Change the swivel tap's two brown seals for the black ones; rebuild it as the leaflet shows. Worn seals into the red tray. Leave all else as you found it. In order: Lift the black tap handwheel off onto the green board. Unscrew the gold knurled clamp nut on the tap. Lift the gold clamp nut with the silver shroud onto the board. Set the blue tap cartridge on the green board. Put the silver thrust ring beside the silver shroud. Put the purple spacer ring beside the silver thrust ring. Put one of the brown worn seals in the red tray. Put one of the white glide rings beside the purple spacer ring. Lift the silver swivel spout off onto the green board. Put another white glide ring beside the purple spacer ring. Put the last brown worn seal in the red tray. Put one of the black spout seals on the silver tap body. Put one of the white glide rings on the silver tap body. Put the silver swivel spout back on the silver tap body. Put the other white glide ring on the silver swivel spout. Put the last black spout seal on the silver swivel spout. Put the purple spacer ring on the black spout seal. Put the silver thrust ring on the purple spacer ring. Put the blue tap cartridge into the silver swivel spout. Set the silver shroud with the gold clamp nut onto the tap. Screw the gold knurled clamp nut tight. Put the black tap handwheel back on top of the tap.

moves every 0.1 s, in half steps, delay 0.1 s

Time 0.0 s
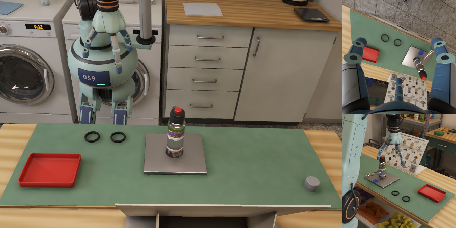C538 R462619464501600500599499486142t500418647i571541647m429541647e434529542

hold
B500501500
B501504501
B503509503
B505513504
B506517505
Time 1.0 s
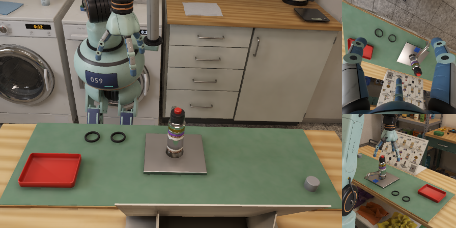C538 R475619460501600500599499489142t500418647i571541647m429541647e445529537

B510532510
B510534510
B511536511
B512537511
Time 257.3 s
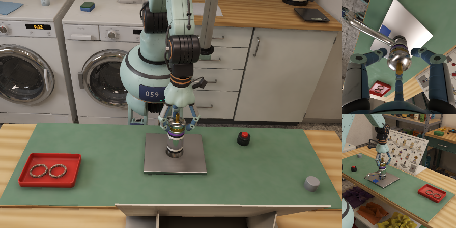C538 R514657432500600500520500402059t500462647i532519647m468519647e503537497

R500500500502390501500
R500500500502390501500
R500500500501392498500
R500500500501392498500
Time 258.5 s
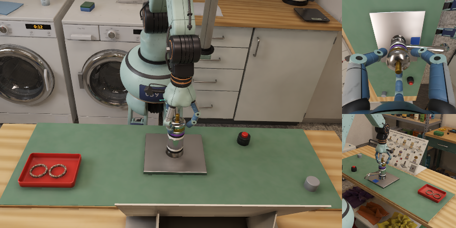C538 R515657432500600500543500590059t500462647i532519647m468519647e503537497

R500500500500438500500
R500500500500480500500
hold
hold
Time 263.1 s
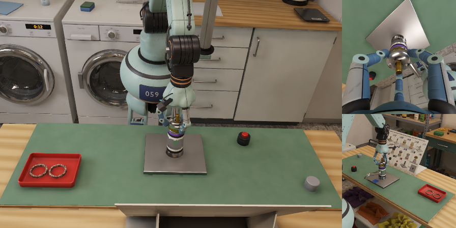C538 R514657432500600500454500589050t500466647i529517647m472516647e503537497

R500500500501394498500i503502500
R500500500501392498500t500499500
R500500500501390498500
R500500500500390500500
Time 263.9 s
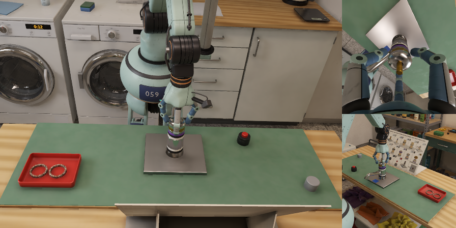C538 R514657432500600500414500449059t500463647i532519647m468519647e503537497

R500500500502392501500
R500500500502390501500
R500500500501392498500
R500500500501392498500
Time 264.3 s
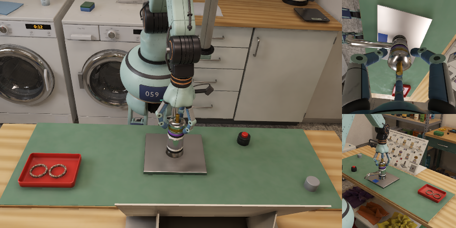C538 R515657432500600500479500402059t500463647i532519647m468519647e503537497

R500500500500392500500
R500500500500390500500
R500500500503392499500
R500500500502392501500
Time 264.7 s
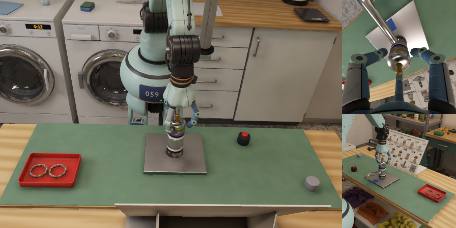C538 R514657432500600500558500419059t500463647i532519647m468519647e503537497

R501500498500392500500
R500500500501390498500
R500500500501392498500
R500500500500392500500
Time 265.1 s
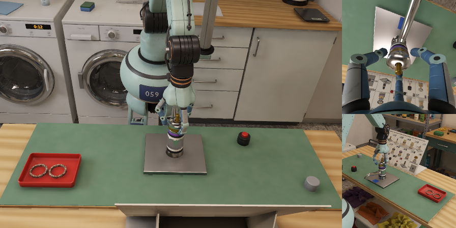C538 R514657432500600500599500488059t500463647i532519647m468519647e503537497

R500500500500392500500
R500500500500390500500
R500500500500392500500
R500500500500392500500
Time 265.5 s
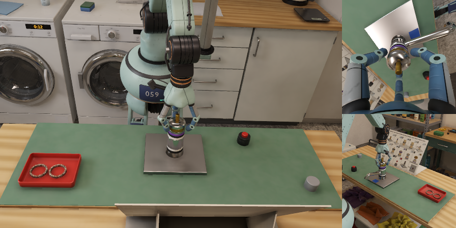C538 R514657432500600500576500565059t500463647i532519647m468519647e503537497

R500500500500392500500
R500500500503400499500
R500500500502436501500
hold
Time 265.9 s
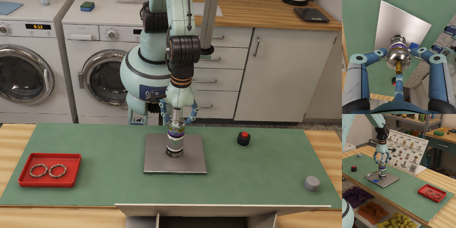C538 R514657432500600501511499599059t500463647i532519647m468519647e503538497

hold
hold
Rt500506500i496497500m504497500
hold
Rt500506500i496498500m504497500
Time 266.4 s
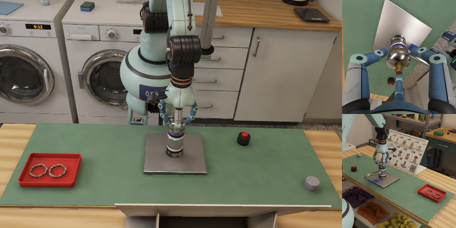C538 R514657432499600500507500600057t500464647i532518647m468519647e503538497

R500500500500508500500t500501500i495498500m504497500
R499500502500544500500i495498500m504497500
R499500502498582499500i499500500m504497500
R500500500498600499500t500506498i496498498m504498498
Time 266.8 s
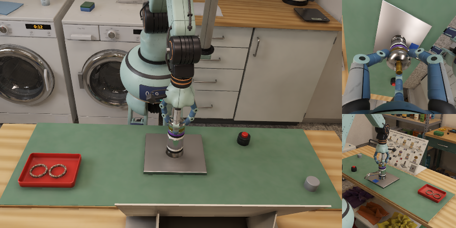C538 R514657432500600500521500598048t500467647i528516647m473516647e503538497

R500500500500602500500t500513496i489494495m512494495
R500500500500602500500t500518494i481490492m518489492
R500500500499602502500t500518494i481489492m519488491
R499498502499602502500
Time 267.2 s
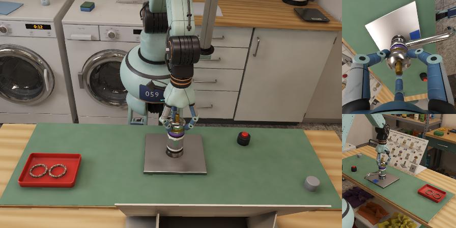C538 R514657432500600500577500564046t500468647i527515646m474516646e503537497

R499498502500604500500
R499498502500602500500
R499498502500602500500
R499498502500602500500
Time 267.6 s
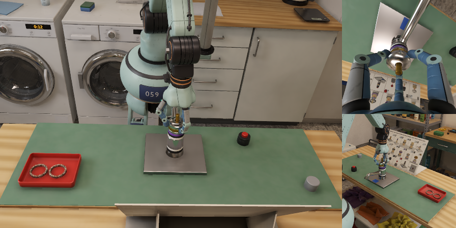C538 R514658432500600500598500481045t500469647i526515646m474516646e503538497

R499498502500604500500
R499498502499602502500
R499498502499602502500
R499498502500602500500
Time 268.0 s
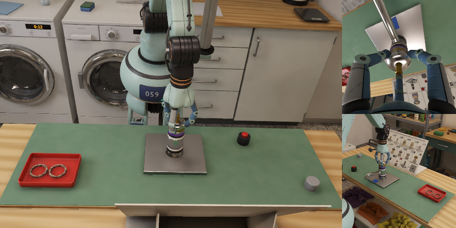C538 R514658432500600500557500418045t500470647i526515646m474516646e503538497

R499498502500602500500
R499498502500602500500m518486491
R501498503499602502500
R501498503499602502500
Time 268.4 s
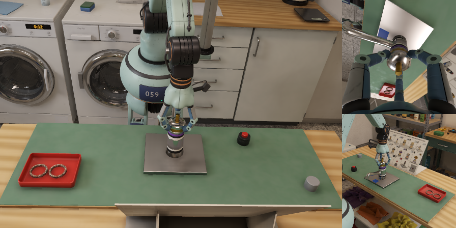C538 R514658432500600500483500401045t500470647i526515646m474516646e503538497

R499498502500602500500
R499498502500602500500
R501498503499596502500
R501498503499562502500
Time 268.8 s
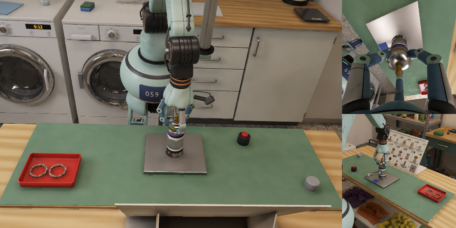C538 R514658432500600500419501441045t500470647i527514646m475517646e503538497

Ri478492492m514482492
Ri476494492m512481492
hold
Rt500512496i481496494m511488494
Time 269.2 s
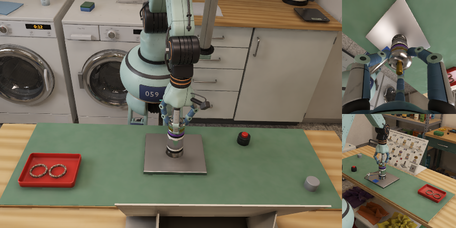C538 R514658432500600500406500465045t500470647i530512646m478519646e503538497

Rt500504499i494498499m503495499
Rt500499500i501500500m499501500
Rt500497500i503501500m497501500
Rt500495500i504502500m496502500
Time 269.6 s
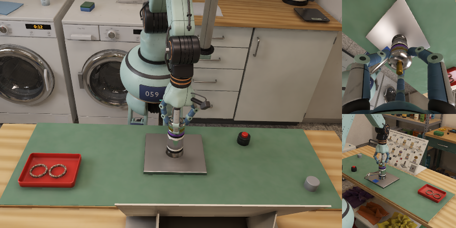C538 R514658432500600500406500465049t500468647i531513647m477521646e503537497

Rt500493500i504505500m492500500
Rt500495500i501504500m491499500
Rt500498500i499504500m494498500
hold
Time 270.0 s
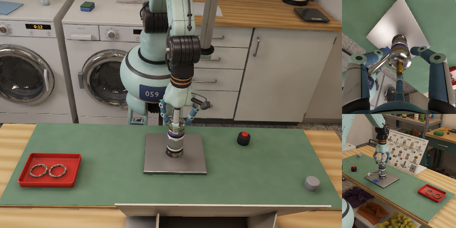C538 R514657432500600500406500465060t500462647i534517647m468521647e503538497

hold
hold
hold
R500486500
R500468500
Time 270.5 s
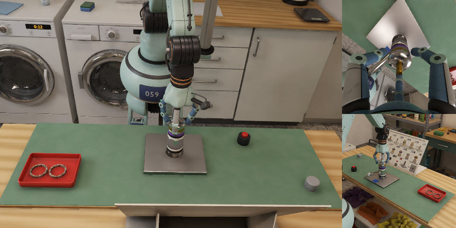C538 R514657432500600500406500465061t500462647i533519647m467520647e503538497

R500450500
R500438500m500499500
R504440501500492500500
R509452503500482500500
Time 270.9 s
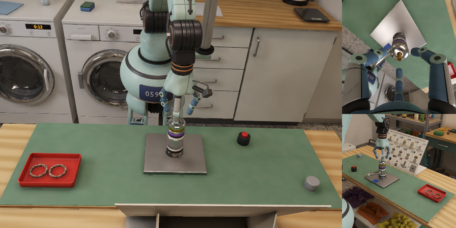C538 R515646432500600500406500465061t500462647i533519647m467519647e503534502

R521470507500474500500
R533488509502468501500
R539500511502464501500
R540508511501462498500
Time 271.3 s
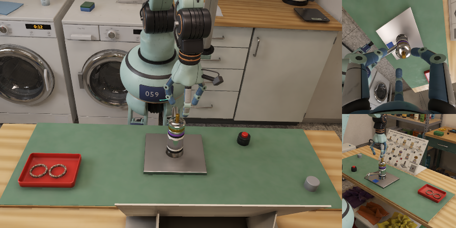C538 R520640434500600500416500445060t500462647i533519647m467519647e503532506

R540514511501462498500
R539516511500464500500
R539518511500464500500
R539518511501464498500
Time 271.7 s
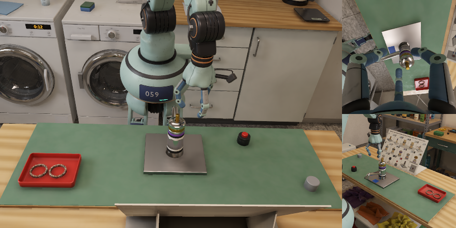C538 R529643436500600500435500424060t500462647i533519647m467519647e506533506

R537518510501464498500
R537518510500464500500
R536518512500464500500
R536518512501464498500
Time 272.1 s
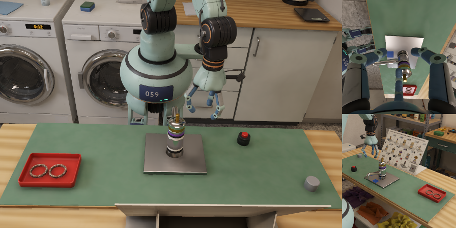C538 R537647438500600500458500409060t500462647i533519647m467519647e509534504

R537520510501462498500
R537520510500462500500
R539518511500464500500
R539518511500466500500
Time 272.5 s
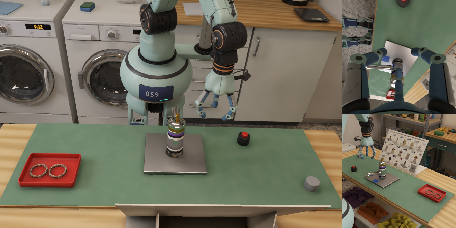C538 R545652441500600500486500401060t500462647i533519647m467519647e513536502

R537518510501464498500
R537518510501464498500
R537518510500464500500
R539518511500464500500
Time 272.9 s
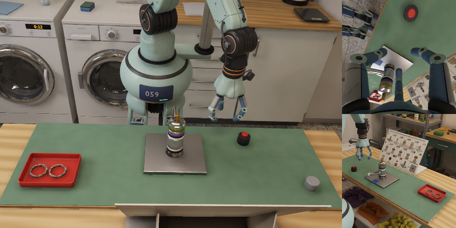C538 R553655443500600500510500401060t500462647i533519647m467519647e517538500

R537520510501464498500
R536520512501464498500
R536518512500464500500
R537520510500462500500
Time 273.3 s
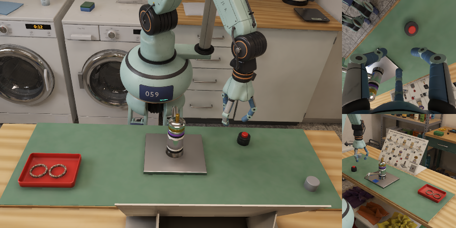C538 R562660446500600500540500408060t500462647i533519647m467519647e522540499

R537522508500462500500
R535524510500464500500
R534524511501464498500
R532526511501464498500
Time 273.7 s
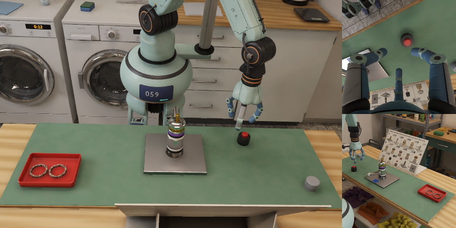C538 R570665448499600500565500424060t500462647i533519647m467519647e527543497

R529528508500466500500
R523530506500468500500
R515526505501472498500
R508520503501480498500
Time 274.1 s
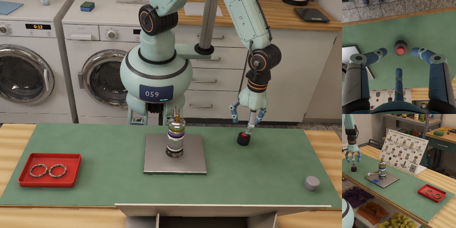C538 R576671449500600500582500443060t500462647i533519647m467519647e532547495

R504514501500488500500
R502510501500494500500
R500504500500496500500
hold
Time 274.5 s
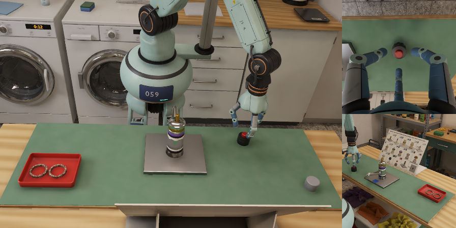C538 R577674450500600500587500450060t500462647i533519647m467519647e534549493

R500500500
hold
R500502500
R500510500
R500520500
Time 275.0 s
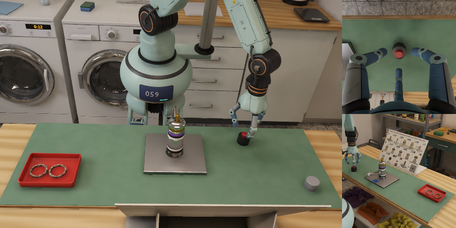C538 R577674450500600500587500450060t500462647i533519647m467519647e534549493

R500532500
R501542498
R500540500
R502532501
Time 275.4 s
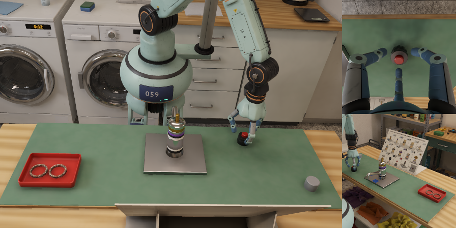C538 R577682449500600501587501450060t500462647i533519647m467519647e536553491

R500522500
R500516500
R500508500
hold
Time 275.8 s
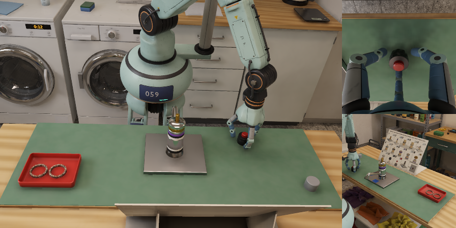C538 R577687450500600500587500450060t500462647i533519647m467519647e538556488

hold
Rt500505500i495498500m504498500
hold
Rt500505500i495498500m504498500
Rt500505500i496497500m504498500
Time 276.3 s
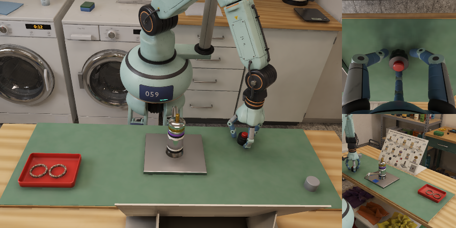C538 R577687449500600500587500450052t500466647i530517647m470517647e538556488

Rt500505500i496497500m504498500
Rt500505500i496497500m504498500
Rt500505500i496498500m504498500
Rt500501500i496498500m504498500
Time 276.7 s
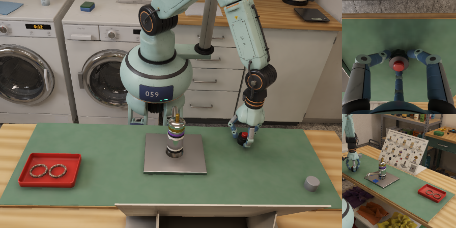C538 R577687450500600500587500450042t500472647i525514647m474515647e538556488

Rt500502500i499499500m501499500
Rt500508497i491495496m509494496
Rt500515494i483490492m517490492
Rt500519492i478487489m522487489
Ri479488489
hold
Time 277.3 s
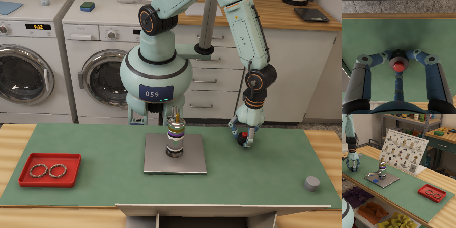C538 R577687450500600500587500450038t500474646i523513646m475514646e538556488

R500492500
R498482499i480489490
R494464500t500512495i486493494m515490493
R484448497
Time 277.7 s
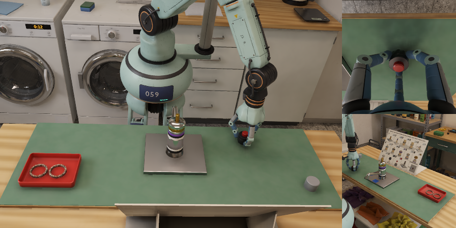C538 R577685449500600500587500450038t500474646i523513646m475515646e538555489

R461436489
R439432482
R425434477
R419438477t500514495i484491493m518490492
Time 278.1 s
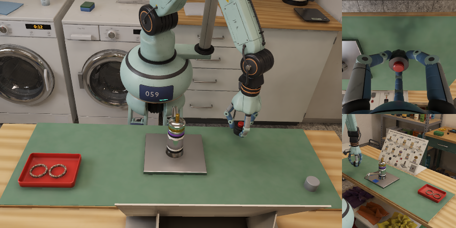C538 R569672447500600500587500450038t500474646i522513646m475514646e529546494

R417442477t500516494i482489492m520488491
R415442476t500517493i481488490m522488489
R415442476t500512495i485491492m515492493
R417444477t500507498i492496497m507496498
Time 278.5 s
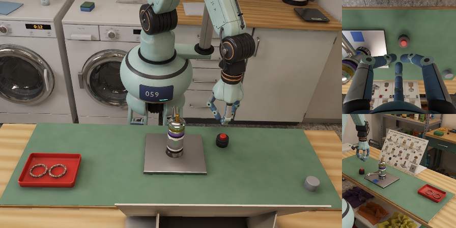C538 R550658442501600500587500450004t500488641i508504639m492504639e516538499

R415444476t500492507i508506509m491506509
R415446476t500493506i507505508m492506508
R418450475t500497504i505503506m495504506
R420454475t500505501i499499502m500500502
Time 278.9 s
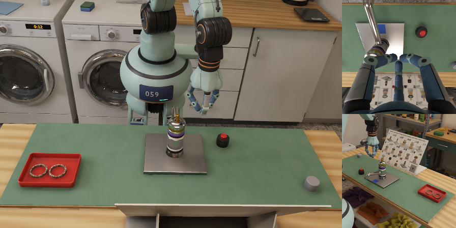C538 R531646437501600500587500450011t500485645i511506645m488506644e507533505

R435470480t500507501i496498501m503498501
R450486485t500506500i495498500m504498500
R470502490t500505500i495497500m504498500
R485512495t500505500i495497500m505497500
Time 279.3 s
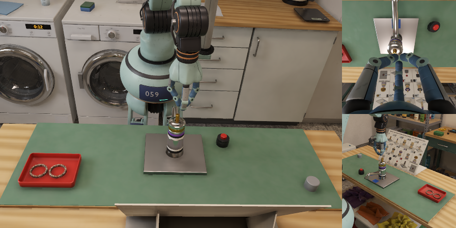C538 R517639433500600500587500451006t500491647i509505647m489506647e502532507

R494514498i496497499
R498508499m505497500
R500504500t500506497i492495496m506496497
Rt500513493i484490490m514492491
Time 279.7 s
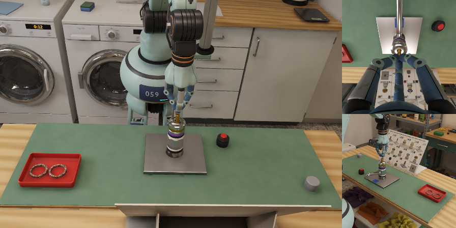C538 R514641432500600500587500450000t500493648i507504648m492505648e502533505

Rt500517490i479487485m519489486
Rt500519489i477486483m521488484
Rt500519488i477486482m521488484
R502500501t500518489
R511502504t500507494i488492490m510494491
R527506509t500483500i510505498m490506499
